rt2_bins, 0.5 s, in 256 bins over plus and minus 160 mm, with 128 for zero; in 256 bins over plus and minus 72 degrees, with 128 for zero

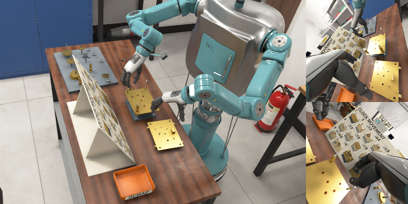R 533 -132 1000, 1 -1 -100, 100 0 1, 23, tips 15 28 124, 23 66 125, 7 66 126. L 559 122 1032, 0 0 -100, -42 91 0, 96, tips 15 12 123, 21 -106 124, 4 -106 125. Base. Camera 1267 646 1892, -55 -48 -68, -73 67 12

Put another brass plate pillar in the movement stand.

0 167 41 137 129 129 128 193 128 128 128 128 128 128 128 128 128 128 128 128 128 128 128 0 128 128 128 128 128 128 128 128 128 128 128 128
